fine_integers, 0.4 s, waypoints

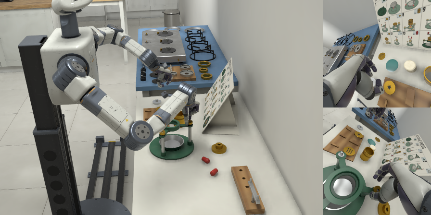R 532 23 144, 0 0 -100, 24 97 0, 36, tips 13 18 125, 24 69 125, 6 69 125, -10 40 66, -22 39 59. L 441 353 172, 0 0 -100, -70 -72 0, 12, tips 17 -28 107, 17 -66 108, 7 -44 74, -10 -40 66, -21 -39 59. Base. Camera 391 -1558 1047, 1 89 -47, 100 -4 -4
53242,2295,14381,3832,31161,-24,3645,1268,1784,12508,2373,6928,12516,609,6930,12529,-987,3997,6595,-2175,3870,5928,44119,35342,17231,-29095,11849,83,1194,1719,-2791,10668,1734,-6593,10778,661,-4377,7399,-962,-4026,6571,-2145,-3930,5937,0,0,0

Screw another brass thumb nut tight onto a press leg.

53984,668,14381,3781,31168,-6,2878,1487,2409,12453,2378,6878,12472,557,6824,12475,-988,4000,6608,-2157,3870,5930,44095,35543,17163,-29072,11811,89,1251,1722,-2782,10669,1770,-6612,10777,660,-4381,7413,-965,-4020,6555,-2104,-3935,5863,-10,15,4
